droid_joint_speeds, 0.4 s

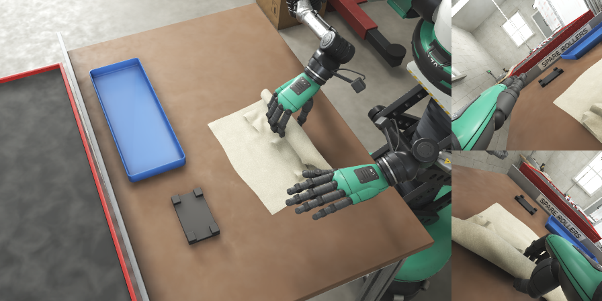R joints 76 36 -67 122 35 -88 63, 511 -21 30, 12 3 -99, 97 21 13, 38, tips 17 17 125, 21 71 126, 4 70 125, -13 68 122, -27 64 109. L joints 83 78 -76 133 25 -53 71, 557 223 73, 47 -4 -88, -88 7 -47, 29, tips 56 -104 74, 27 -143 97, 4 -154 102, -18 -145 97, -40 -123 85. Torso joints 167. Base. Camera 943 646 948, -23 -57 -79, -93 37 0

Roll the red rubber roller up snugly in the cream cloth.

[-0.03, -0.22, -0.07, 0.15, -0.20, -0.55, 0.49, 0.76, 0.002, 0.004, -0.001, 0.000, 0.002, 0.000, 0.000, 0.000, 0.000, 0.000, 0.000, 0.000, 0.000, 0.000, 0.000, 0.00, 0.00, 0.00, 0.00, 0.00, 0.00, 0.00, 0.69, 0.000, 0.000, 0.000, 0.000, 0.000, 0.000, 0.000, 0.000, 0.000, 0.000, 0.000, 0.000, 0.000, 0.000, 0.000, 0.000, 0.000, 0.000, 0.000]
